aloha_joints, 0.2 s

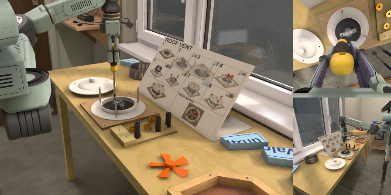R joints -86 113 75 83 68 106 17, 626 341 230, 0 0 -100, -34 -94 0, 35. Torso joints 580. Base. Camera 135 -740 568, 47 78 -40, 86 -51 1
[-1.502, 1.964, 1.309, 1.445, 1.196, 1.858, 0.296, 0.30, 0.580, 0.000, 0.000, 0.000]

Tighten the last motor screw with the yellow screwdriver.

[-1.502, 1.965, 1.311, 1.447, 1.195, 1.855, -0.181, 0.22, 0.580, 0.000, 0.000, 0.000]
